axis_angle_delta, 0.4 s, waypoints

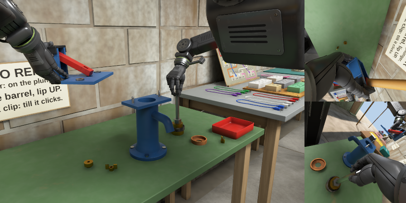R 545 -141 182, 0 0 -100, -39 92 0, 9, tips 14 29 104, 20 49 105, 5 52 105, -8 35 48, -18 34 43. L 517 333 349, 75 -66 -7, 12 3 99, 81, tips 13 10 103, 19 -95 102, 4 -94 105, -10 -96 100, -24 -82 89. Base. Camera -193 462 414, 81 -52 -27, -55 -84 -2

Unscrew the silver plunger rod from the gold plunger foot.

right position: 0.0 0.0 0.0; rotation: -0.03 -0.01 -1.00 22.3; gripper: 1.6; thumb: 0.0 -0.4 0.0; index: 0.0 0.4 0.0; middle: 0.0 0.3 0.0; ring: 0.0 0.0 0.0; little: 0.0 0.0 0.1
left position: -0.1 0.0 0.3; rotation: -0.89 0.46 0.01 1.3; gripper: 7.7; thumb: 0.3 -4.3 0.0; index: -0.3 4.7 0.4; middle: 0.0 3.2 0.0; ring: 0.0 2.3 0.5
base: 0.0 0.0 0.0
